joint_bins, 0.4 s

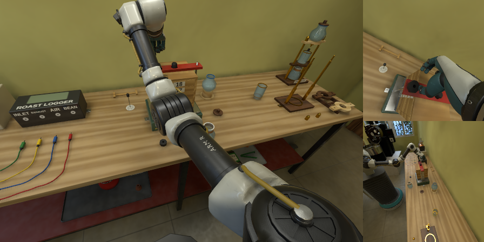R joints 77 15 59 -9 -96 18, 666 -431 304, 0 -1 -100, 82 -58 1, 42, tips 8 21 123, 24 79 125, 7 79 125, -10 41 66, -21 39 59. Torso joints 279. Base. Head -42 40. Camera 100 -63 601, 51 -51 -69, -67 -74 6

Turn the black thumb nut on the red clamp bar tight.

132 124 125 125 127 129 149 132 125 128 128 128 128 128 128 128 128 128 128 128 128 128 128 128 128 128 128 128
